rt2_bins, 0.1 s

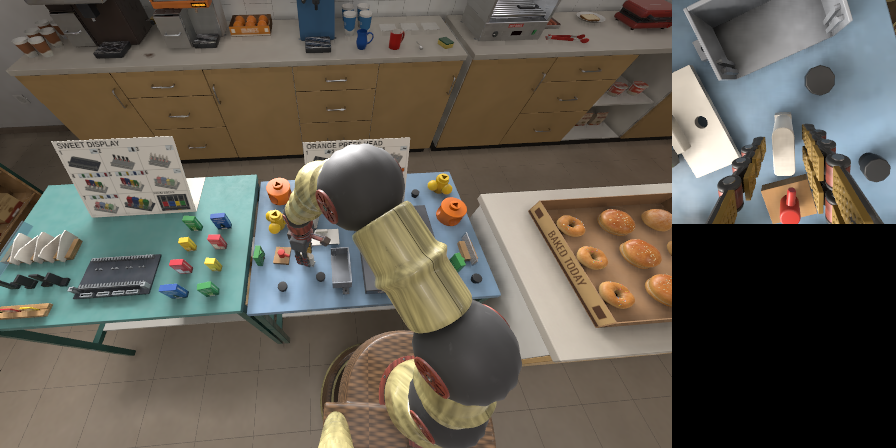R 449 331 64, 0 1 -100, -97 24 0, 42. Base. Camera 47 201 933, 53 3 -84, 6 -100 0

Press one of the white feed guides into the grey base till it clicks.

0 128 128 128 128 128 128 175 128 128 128
